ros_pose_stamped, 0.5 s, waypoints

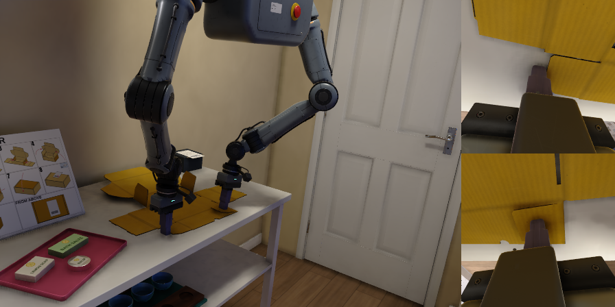R 143 -104 20, 0 20 -98, 1 -98 -20, 0. L 138 180 12, -1 0 -100, 1 -100 0, 0. Base. Camera -756 1009 610, 60 -75 -26, -76 -64 9
right_pose: {position: {x: 0.1428, y: -0.1040, z: 0.0200}, orientation: {x: -0.995, y: -0.004, z: 0.002, w: 0.103}}
right_gripper: {position: 0.0000}
left_pose: {position: {x: 0.1379, y: 0.1799, z: 0.0120}, orientation: {x: 1.000, y: 0.003, z: -0.003, w: 0.002}}
left_gripper: {position: 0.0000}
base: {forward: 0.0000, left: 0.0000, turn_left: 0.000}

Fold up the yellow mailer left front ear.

right_pose: {position: {x: 0.1427, y: -0.1041, z: 0.0163}, orientation: {x: -0.995, y: -0.004, z: 0.002, w: 0.103}}
left_pose: {position: {x: 0.1384, y: 0.1686, z: 0.0283}, orientation: {x: 1.000, y: 0.003, z: -0.002, w: 0.001}}
left_gripper: {position: 0.0004}
base: {forward: 0.0000, left: -0.0001, turn_left: 0.000}
